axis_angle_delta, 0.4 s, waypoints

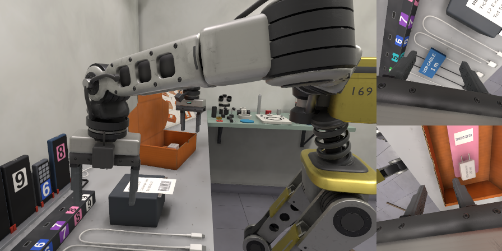R 430 -131 118, 0 1 -100, 100 -6 0, 51. L 434 437 119, 9 1 -100, -90 -42 -9, 85. Base. Camera 179 787 354, 27 -94 -23, -96 -28 2

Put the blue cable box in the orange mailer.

right position: 0.0 0.0 0.0; rotation: -0.23 0.89 -0.38 0.3
left position: -0.6 6.5 -4.2; rotation: 0.04 0.35 -0.94 15.2
base: 0.0 0.0 0.0
